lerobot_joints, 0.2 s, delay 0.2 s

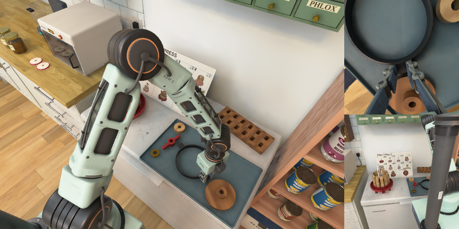R joints -5 41 -39 122 48 33 47, 387 -193 28, 0 -1 -100, 90 -44 0, 20. Torso joints 407. Base. Camera 27 -236 815, 55 32 -77, 51 -86 1
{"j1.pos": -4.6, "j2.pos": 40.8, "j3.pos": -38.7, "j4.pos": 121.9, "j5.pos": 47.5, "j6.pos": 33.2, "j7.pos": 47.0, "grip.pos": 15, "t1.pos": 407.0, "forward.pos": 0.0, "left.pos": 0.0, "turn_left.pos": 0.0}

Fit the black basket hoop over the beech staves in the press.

{"j1.pos": -8.2, "j2.pos": 36.9, "j3.pos": -43.3, "j4.pos": 122.0, "j5.pos": 42.7, "j6.pos": 37.0, "j7.pos": 50.8, "grip.pos": 0, "t1.pos": 407.1, "forward.pos": -0.1, "left.pos": 0.2, "turn_left.pos": 0.0}
